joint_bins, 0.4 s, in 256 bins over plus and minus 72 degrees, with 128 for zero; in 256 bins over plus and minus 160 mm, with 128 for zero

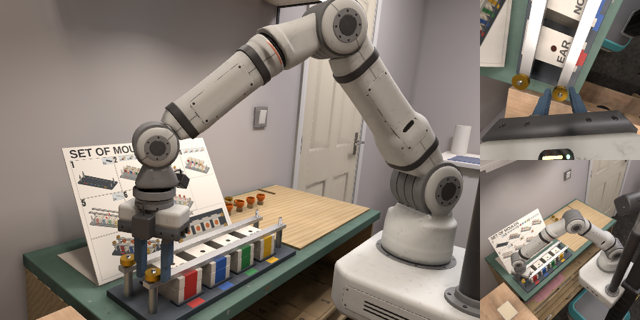R joints -60 38 93 0 50 124, 353 501 972, 0 0 -100, -90 -43 0, 35. Torso joints 545. Base. Camera -123 848 1286, 64 -75 -18, -75 -66 6

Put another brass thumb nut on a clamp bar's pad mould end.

138 116 137 128 131 92 82 128 128 128 128
